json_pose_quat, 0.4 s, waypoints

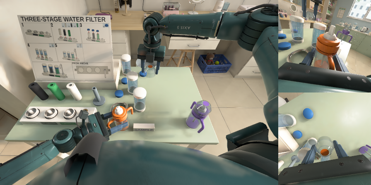R 526 -223 139, -1 0 -100, -50 -87 1, 56. L 363 -34 60, 20 -96 -17, -98 -21 2, 57. Base. Head -19 50. Camera 102 -25 522, 61 -21 -76, -32 -95 0
{"right": {"position": [0.526, -0.223, 0.139], "rotation": [0.003, 0.966, -0.258, -0.003], "gripper": 0.056}, "left": {"position": [0.363, -0.034, 0.060], "rotation": [0.411, 0.600, -0.475, 0.495], "gripper": 0.057}, "base": [0.000, 0.000, 0.000], "head": [-0.325, 0.868]}

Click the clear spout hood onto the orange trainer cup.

{"right": {"position": [0.456, -0.147, 0.169], "rotation": [0.004, 0.990, -0.138, -0.008], "gripper": 0.047}, "left": {"position": [0.363, -0.034, 0.059], "rotation": [0.405, 0.600, -0.477, 0.498], "gripper": 0.047}, "base": [-0.001, 0.000, 0.000], "head": [-0.322, 0.866]}
